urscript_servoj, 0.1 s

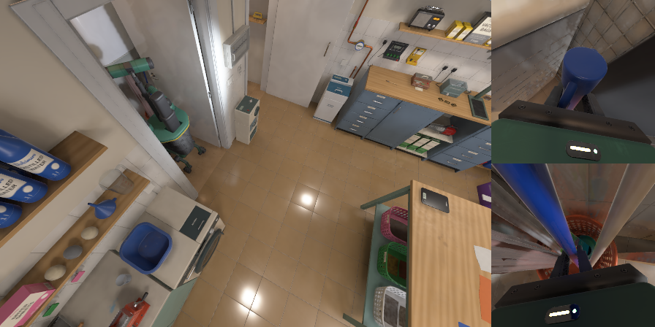R joints 14 72 9 66 -54 33 99, 658 -382 534, 24 -37 -90, -91 -40 -8, 19. L joints 9 18 12 110 -56 24 92, 611 252 839, 59 26 -76, 61 -76 22, 41. Torso joints 417. Base. Camera -1507 822 2335, 21 -43 -88, -89 -45 1
servoj([0.2458, 1.2641, 0.1487, 1.1540, -0.9389, 0.5787, 1.7221]) # right
rq_move(210) # right
servoj([0.1488, 0.3117, 0.2100, 1.9284, -0.9855, 0.4175, 1.6087]) # left
rq_move(160) # left
set_torso([0.417])
set_base([0.000, 0.000, 0.0000])

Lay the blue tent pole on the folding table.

servoj([0.0922, 1.1858, 0.0217, 1.3154, -0.9996, 0.5262, 1.9434]) # right
rq_move(255) # right
servoj([0.1523, 0.3088, 0.2116, 1.9309, -0.9814, 0.4144, 1.6048]) # left
rq_move(182) # left
set_base([0.000, 0.000, 0.0002])
